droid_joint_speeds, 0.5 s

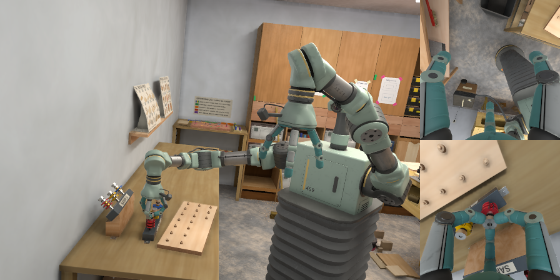R joints 63 58 -52 73 -151 123 168, 522 -502 91, 0 0 -100, 93 -37 0, 17, tips 0 -17 131, 14 8 131, -15 9 132. L joints 132 0 -127 26 -104 152 -131, 563 113 504, 0 0 -100, 0 -100 0, 142, tips 0 82 147, 71 -41 147, -71 -41 147. Torso joints 411. Base. Camera 1254 513 711, -69 -69 -22, -72 69 10

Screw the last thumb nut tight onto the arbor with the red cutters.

[0.00, 0.00, 0.00, -0.01, 0.00, 0.00, 0.00, 0.84, 0.000, -0.033, 0.017, 0.044, 0.017, 0.029, -0.043, 0.026, 0.030, 0.00, -0.01, -0.01, -0.01, 0.00, 0.01, -0.01, 0.00, 0.000, 0.000, 0.000, 0.000, 0.000, 0.000, 0.000, 0.000, 0.000, 0.000, 0.000, 0.000, 0.000]
